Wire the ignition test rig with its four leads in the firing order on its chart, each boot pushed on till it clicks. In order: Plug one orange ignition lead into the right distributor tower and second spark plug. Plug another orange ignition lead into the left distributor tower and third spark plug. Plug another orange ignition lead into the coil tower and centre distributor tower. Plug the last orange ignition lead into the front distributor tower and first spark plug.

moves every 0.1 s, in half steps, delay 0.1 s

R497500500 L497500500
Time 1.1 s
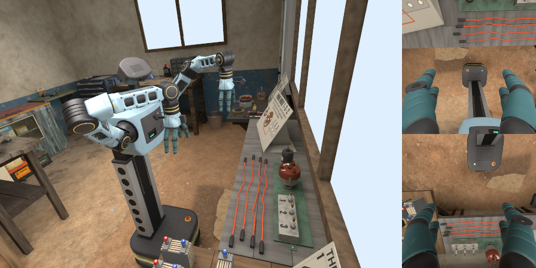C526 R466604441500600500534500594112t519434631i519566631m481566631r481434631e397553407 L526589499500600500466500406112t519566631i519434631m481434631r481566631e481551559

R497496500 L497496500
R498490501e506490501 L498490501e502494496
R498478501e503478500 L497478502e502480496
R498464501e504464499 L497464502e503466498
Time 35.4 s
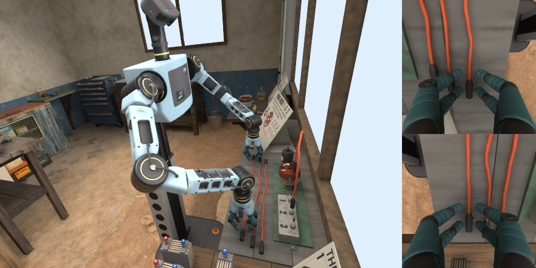C526 R523674389500600500596500471022t519481631i519519631m481519631r481481631e458588372 L559673500500600500405500531022t518519631i519481631m481481631r481520631e524593564

R501522502 L501522502
L503514501
hold
hold
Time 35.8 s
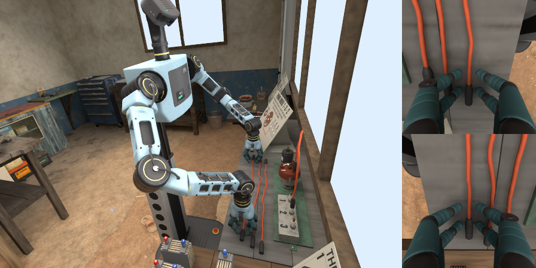C526 R522676389500600500596500471022t519481631i519519631m481519631r481481631e458588372 L558676500500600500405500530022t518519631i519481631m481481631r481520631e523594563

hold
Rt500505500i500495500m500495500r500505500 Lt500495500i500505500m500505500r500495500
hold
Rt500505500i500495500m500495500 Lt500495500m500505500
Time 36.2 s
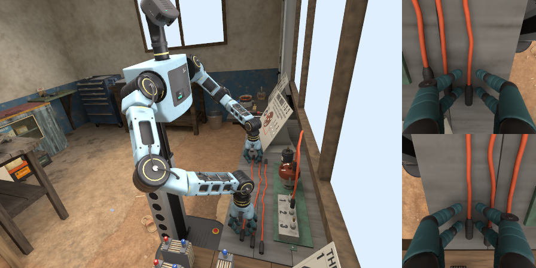C526 R522676389500600500596500471018t519483631i519518631m481518631r481483631e458588372 L558676500500600500405500531019t518517631i519483631m481482631r481518631e523594563

Rt500505500i500494500m500495500r500505500 Lt500495500i500505500m500505500r500495500
Rt500505500m500495500r500505500 Lt500495500i500505500m500505500r500495500
Rt500505500i500494500m500499500r500501500 Lt500495500m500503500r500501500
Rt500505500i500494500r500500499 Lt500495500i500505500m500501500r500501500
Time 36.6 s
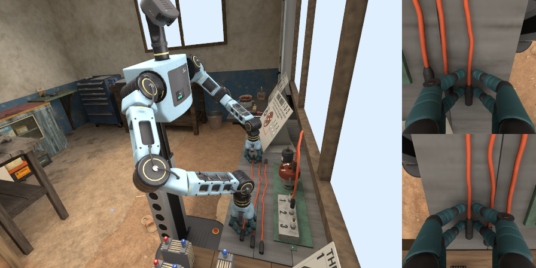C526 R522676389500600500596500471006t519489631i519512631m481515632r481486632e458588372 L559676500500600500405500531007t518511631i519488631m481485632r481514632e523594563

Rt500505500i500494500 Lt500495500i500505500
Rt500506499i500493499 Lt500494500
Rt500503499i500496499m500497499r500502500 Lt500495499
Rt500508496i500488495m500489496r500510497 Lt500493497i500510496m500510497r500491497
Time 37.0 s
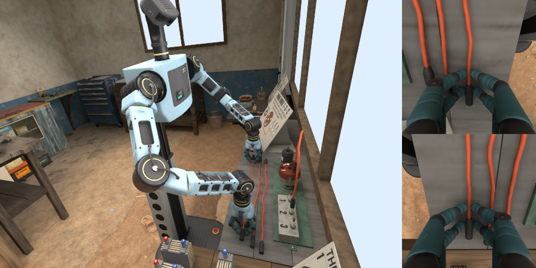C526 R522676389501600500596500471004t519491632i519511633m481515632r481485631e458588372 L558676500500600500405500531004t518509633i519489632m481485632r481516631e523594563

Rt500513494i500481491m500482493r500517494 Lt500488494i500518492m500518493r500483494
Rt500516492i500477488m500478490r500521491 Lt500484491i500523488m500523489r500478490
R503508503499500503500r500520491 Lt500484492m500521490
hold
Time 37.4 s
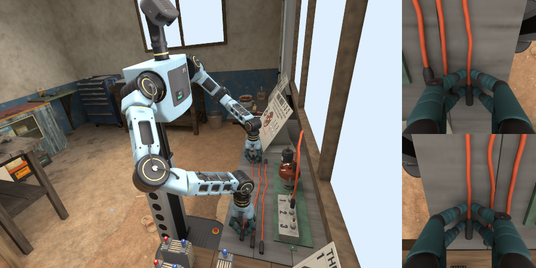C526 R522676389501600500596500471004t519491632i519510632m481513631r481487631e458588373 L558676500500600500405500531004t518509632i519489632m481487631r481514631e523594563

hold
hold
hold
hold
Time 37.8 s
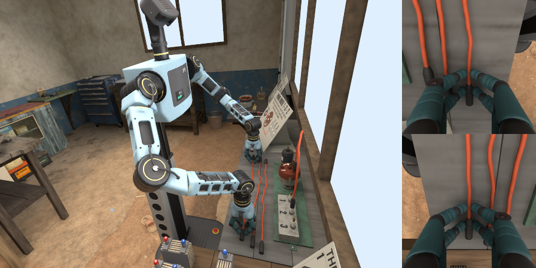C526 R522676389500600500596500471004t519491632i519510632m481513631r481487631e459588373 L558676500500600500405500531004t518509632i519489632m481487631r481514631e523594563

hold
hold
hold
hold
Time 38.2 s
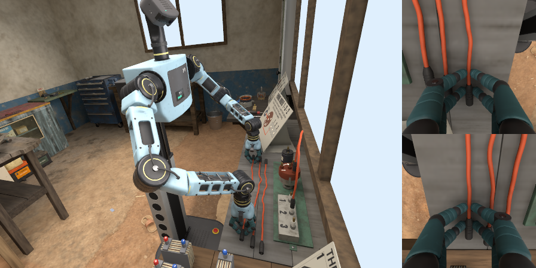C526 R522676389500600500596500471004t519491632i519510632m481513631r481487631e459588373 L558676500500600500405500531004t518509632i519489632m481487631r481514631e523594563

hold
hold
R503502501502500499500 L503502503
R501494502503502497500 L503492503497498499500
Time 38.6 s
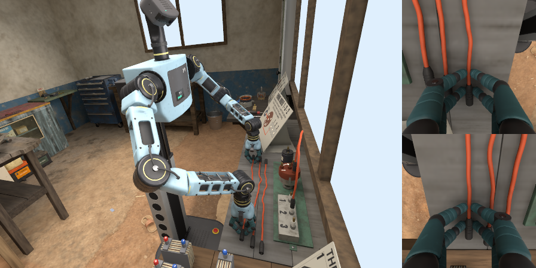C526 R522676389500600500596500471004t519491632i519510632m481513631r481487631e459588373 L558676500500600500405500531004t518509632i519489632m481487631r481514631e523594563

R499480503507506489500 L501474502491492497500
R497466503512512479500e446458463 L498454501482486495500
R492452502519516467500 L496436499472478492500
R492442501524522458500 L497424497463472489500
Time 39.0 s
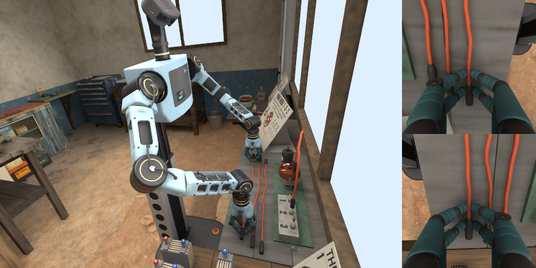C526 R522673389507600504594495467004t519491632i519510632m481513631r481487631e453584369 L558671500502600494403503526004t518509632i519489632m481487631r481514631e521591569

R496440499530526450500 L499422492454468488500e473462572
R502442499533530447500 L504424486449466487500
R511448501536530444500 L508430479445468486500
R517452501536530444500 L510436473443468487500
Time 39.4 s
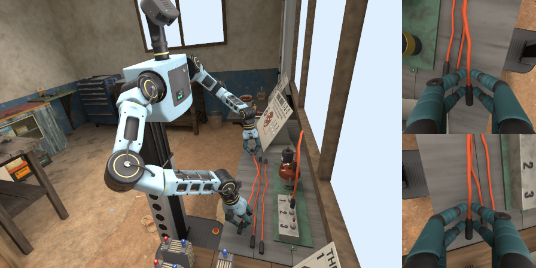C526 R522663389534593516585477452004t518491632i519510632m481513631r481487631e440575363 L558659498512595472401514507004t518509632i519489632m481487631r481514631e517585580

R520456504538530443500 L512442467441470488500
R523458505538532443500 L513446462439472488500
R527460504539534445500 L513450456437474489500
R532462500539534445500 L513452449437476487500
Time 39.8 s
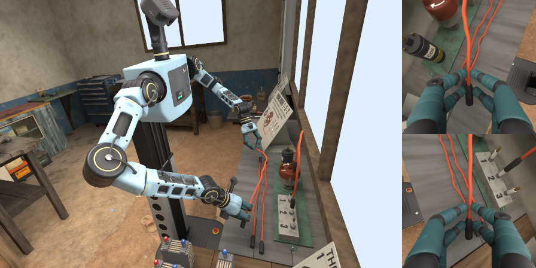C526 R525656389563574524566466433004t518491632i519510632m481513631r481487631e433570362 L560649492525582448403520486004t518509632i519489632m481487631r481514631e512581587

R537464496541534446500 L515454444435478488500
R540468493541536446500 L518456439435480488500
R547470489542536448500 L521460434433482488500
R551472488543536452500 L524462431433484488500
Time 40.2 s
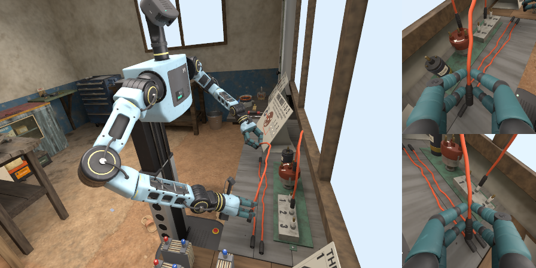C526 R531649388585547524542467415003t518491632i519510632m481513631r481487631e429575366 L562640482537558427407518467003t518509632i519489632m481487631r481513631e507585586

R560472485546536453500 L531462427431486489500
R566472485546536455500 L538464422431488489500
R578472481545532458500 L554466419436490490500
R588474480541528464500 L570468418442492490500
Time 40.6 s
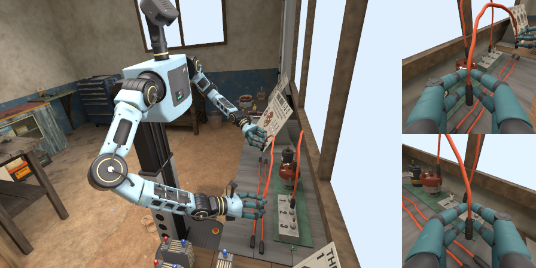C526 R541644385597519515518482403003t518491632i519510632m481513631r481487631e433585371 L566633471545526415411509455003t518509632i519489632m481487631r481513631e508592579

R596478477533522472500 L589472418455496492500
R598484478525516481500 L604478418467498494500
R589488483515510489500 L603484422
R574494488 L595490431
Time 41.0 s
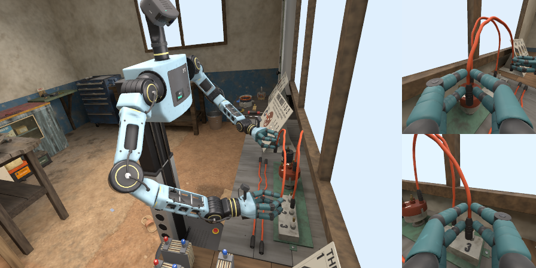C526 R555639381600502505505498400003t518491632i519510632m481513631r481487631e442593376 L579627458548503412412501452003t518509632i519490632m481487631r481513631e520595565

R553496495 L573496447
R534500500 L551500462
R517500501 L529502478500498500500
hold
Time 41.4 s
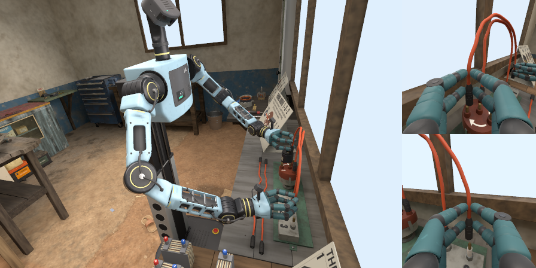C526 R563638379600500504504500400003t518491632i519510632m481513631r481487631e447594377 L590626449548501412412500452003t518509632i519490632m481487631r481513631e526595557

R504502501
hold
hold
hold
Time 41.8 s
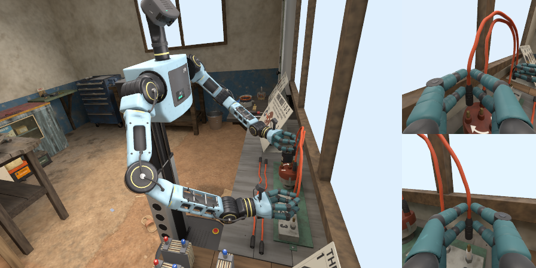C526 R563638379600500504504500400003t518491632i519510632m481513631r481487631e448595378 L591626448549500413413500451003t518509632i519490632m481487631r481513631e526595556

R503514503499502498500t500521489i500470482m500472485r500527485 L506516500499500498500t500479489i500529483m500528484r500472485
R503526503499500496500t500522488i500468480m500471483r500529484 L504528501501500496500t500478488i500531481m500530483r500471484
R503538503498500494500m500470483 L504540501500500494500m500530482r500470483
R503542503 L505546503500500494500
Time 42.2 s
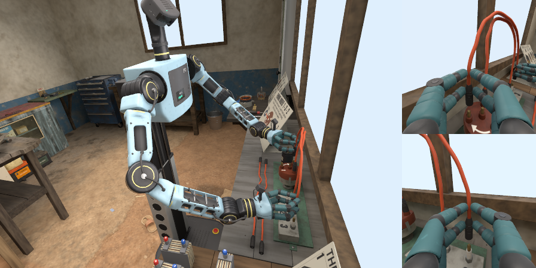C526 R563640379600499504503500400003t518491632i519510632m481513631r481487631e450596379 L591627448549500413413501451003t518509632i519490632m481488631r481513631e526596554

R503540503 L505544503
R501536502 L503538503
R501530502 L503532501
R501528502 L503530501
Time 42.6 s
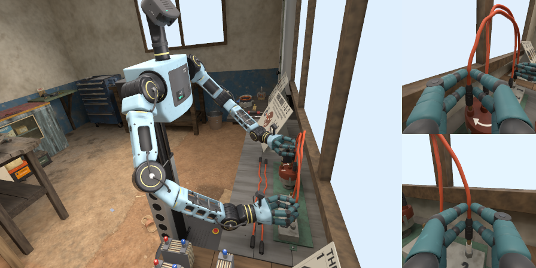C526 R564646379600497504504499400003t518491632i519510632m481513631r481487631e453598381 L591633448549498413413503451003t518509632i519490632m481488631r481513631e526597551

R501528502 L504530501
R503530501 L505534503
R505528503 L507532502
R504528501 L507530502
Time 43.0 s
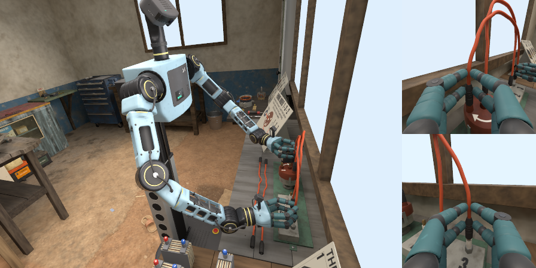C526 R563648379600496504504499400003t518491632i519510632m481513631r481487631e456599383 L591635448549497413413504451003t518509632i519490632m481488631r481513631e527597548

R504520501 L508524499
R506512500 L510512499
R504502499 L508506497
R504498499 L506500500
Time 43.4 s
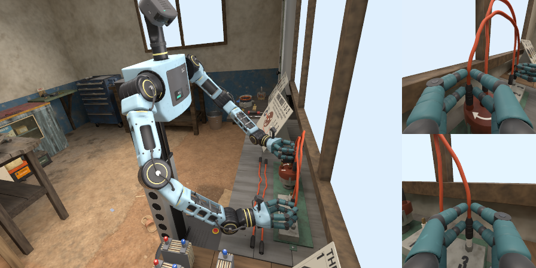C526 R563649379600496503503499400003t518491632i519510632m481513631r481488631e456599384 L591636448548498413413504452003t518509632i519490632m481488631r481513631e527597547

hold
R503498503
Li500531481
hold
